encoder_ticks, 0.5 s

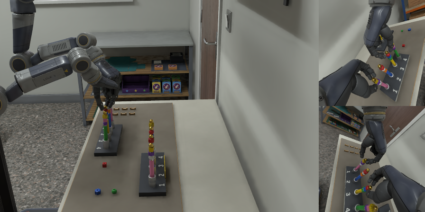R joints 21 6 -40 100 24 -74 -34, 413 -27 939, 0 0 -100, 58 81 0, 18, tips 15 30 125, 24 63 125, 6 63 126, -10 39 64, -21 38 58. L joints 45 -4 -53 107 14 -72 -28, 413 85 939, 0 0 -100, -82 57 0, 18, tips 15 -31 124, 24 -63 126, 6 -63 126, -10 -41 63, -22 -39 58. Torso joints 729. Base. Camera 631 -1270 1462, -1 92 -39, 100 0 -3
2286,2119,1587,3189,2326,1206,1659,18,15,30,125,24,63,125,6,63,126,-10,39,64,-21,38,58,2565,1997,1441,3268,2204,1231,1725,18,15,-31,124,24,-63,126,6,-63,126,-10,-41,63,-22,-39,58,729,0,0,2048

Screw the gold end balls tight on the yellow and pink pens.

2267,2363,1537,2958,2682,1007,1187,18,15,30,125,24,63,125,6,64,126,-10,40,65,-21,39,60,2708,1898,1131,3252,1661,1220,2447,18,15,-31,124,24,-63,126,6,-63,126,-10,-41,66,-21,-39,59,729,0,0,2048
